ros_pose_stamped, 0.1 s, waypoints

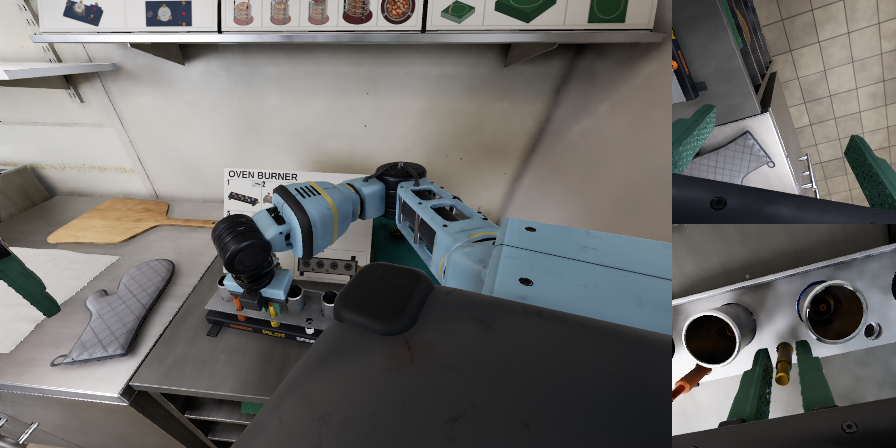R 410 -251 93, 7 -16 -98, -92 -40 0, 21. L 431 31 339, 0 0 -100, 0 100 0, 110. Base. Head -55 36. Camera 119 -72 537, 46 -66 -59, -82 -57 0
right_pose: {position: {x: 0.4098, y: -0.2505, z: 0.0933}, orientation: {x: 0.834, y: -0.545, z: 0.073, w: 0.047}}
right_gripper: {position: 0.0214}
left_pose: {position: {x: 0.4313, y: 0.0312, z: 0.3393}, orientation: {x: 0.000, y: 1.000, z: 0.000, w: 0.001}}
left_gripper: {position: 0.1100}
base: {forward: 0.0000, left: 0.0000, turn_left: 0.000}
head: {pan: -0.960, tilt: 0.629}

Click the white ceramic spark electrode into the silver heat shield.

right_pose: {position: {x: 0.4078, y: -0.2556, z: 0.1496}, orientation: {x: 0.834, y: -0.545, z: 0.073, w: 0.046}}
left_pose: {position: {x: 0.4313, y: 0.0310, z: 0.3394}, orientation: {x: 0.000, y: 1.000, z: 0.000, w: 0.001}}
head: {pan: -0.942, tilt: 0.628}
